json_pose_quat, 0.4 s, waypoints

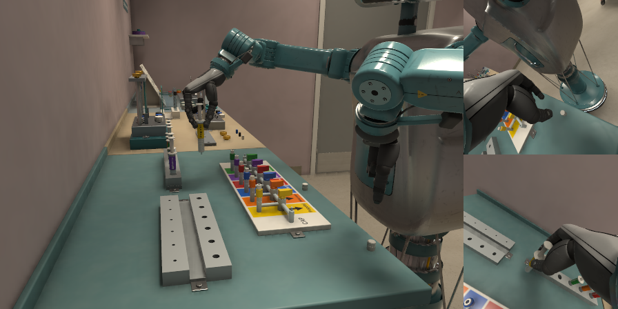R 559 -63 172, -1 25 -97, 100 9 2, 3, tips 16 35 124, 16 60 125, 6 45 62. L 267 273 112, 0 0 -100, 41 91 0, 16, tips 15 -25 125, 16 -69 125, 6 -43 74. Base. Camera 573 833 335, -10 -96 -26, -99 10 0
{"right": {"position": [0.559, -0.063, 0.172], "rotation": [0.087, -0.668, -0.733, -0.091], "gripper": 0.003, "thumb": [0.016, 0.035, 0.124], "index": [0.016, 0.060, 0.125], "middle": [0.006, 0.045, 0.062]}, "left": {"position": [0.267, 0.273, 0.112], "rotation": [0.001, 0.212, 0.977, 0.001], "gripper": 0.016, "thumb": [0.015, -0.025, 0.125], "index": [0.016, -0.069, 0.125], "middle": [0.006, -0.043, 0.074]}, "base": [0.000, 0.000, 0.000]}

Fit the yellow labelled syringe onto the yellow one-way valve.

{"right": {"position": [0.507, 0.021, 0.179], "rotation": [0.089, -0.667, -0.733, -0.097], "gripper": 0.000, "thumb": [0.018, 0.052, 0.117], "index": [0.019, 0.041, 0.117]}, "left": {"index": [0.016, -0.068, 0.124]}}
